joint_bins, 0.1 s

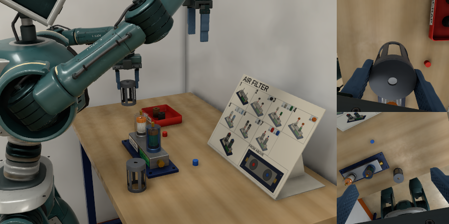R joints 124 4 -86 52 -66 115 -126, 479 -27 477, 0 0 -100, 0 -100 0, 110. L joints 93 91 -84 123 -86 97 -60, 325 399 210, 0 1 -100, 100 -4 0, 59. Torso joints 452. Base. Camera 156 -1096 674, 20 91 -36, 98 -22 -1

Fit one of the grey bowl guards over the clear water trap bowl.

128 128 128 129 128 128 128 255 153 114 111 131 136 132 145 114 128 128 128 128
